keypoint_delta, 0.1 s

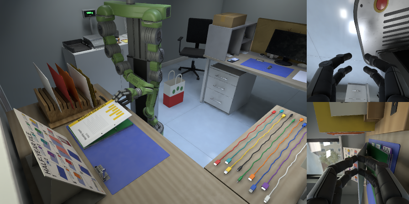R -226 635 978, -77 -2 -64, -2 100 0, 0, tips 18 -7 146, 18 6 145, -18 6 145, -18 -6 146. L 34 1172 1344, 26 94 24, -71 2 70, 29, tips 18 23 146, 18 -22 147, -18 -22 147, -18 22 147. Base. Camera 1576, 1 55 84, 100 -1 0

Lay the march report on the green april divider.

R501509501501499500501499500t500528482i500464475m500465476r500536473 L500500500497500503503500497t500500501i500499500m500499500r500501500
